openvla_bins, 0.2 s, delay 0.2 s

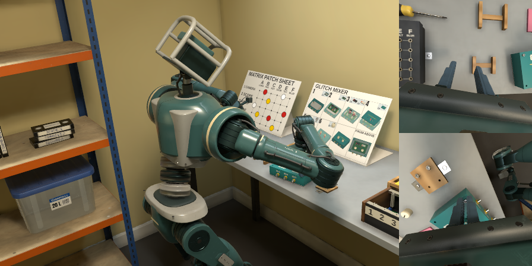R 408 157 1604, 8 92 39, -96 18 -23, 7. L 236 2 1882, 51 72 47, 37 31 -88, 40. Base. Camera 828, -9 -93 -37

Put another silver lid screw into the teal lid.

128 128 128 128 128 128 45 128 128 128 128 128 128 92 128 128 128
